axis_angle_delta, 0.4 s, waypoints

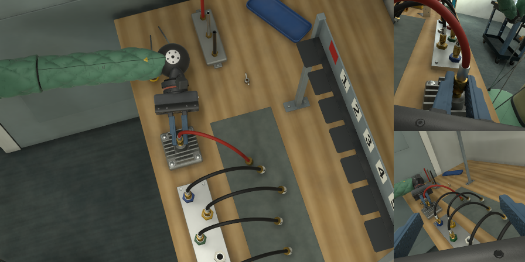R 580 3 1074, 43 87 -22, 89 -45 -3, 110. L 555 425 867, -3 -97 -25, -100 3 0, 17. Camera 580 -157 2430, 1 36 -93, 99 -12 -3

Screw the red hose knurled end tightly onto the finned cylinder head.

right position: 0.0 0.1 0.0; rotation: 0.81 -0.54 0.24 0.1
left position: 0.0 0.1 -0.2; rotation: -0.09 0.07 -0.99 0.5; gripper: 3.2
